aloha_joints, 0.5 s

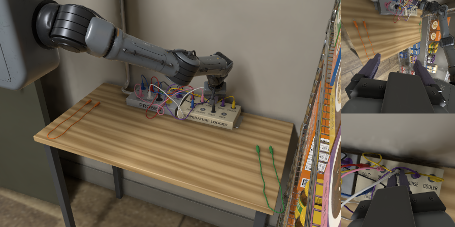R joints 48 45 -51 45 -48 -6 51, 641 -477 66, 47 16 -87, 32 -95 0, 12. L joints 37 63 -23 135 -74 18 138, 350 144 372, 3 -73 -68, -32 -65 69, 94. Torso joints 568. Base. Camera -647 -811 844, 77 33 -54, 39 -92 0
[0.646, 1.107, -0.405, 2.365, -1.289, 0.310, 2.400, 1.00, 0.830, 0.792, -0.897, 0.788, -0.836, -0.097, 0.890, 0.12, 0.568, 0.000, 0.000, 0.000]

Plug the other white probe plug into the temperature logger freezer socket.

[0.646, 1.107, -0.405, 2.364, -1.289, 0.309, 2.399, 1.00, 0.833, 0.823, -0.880, 0.851, -0.870, -0.121, 0.921, 0.00, 0.568, 0.000, 0.000, 0.000]
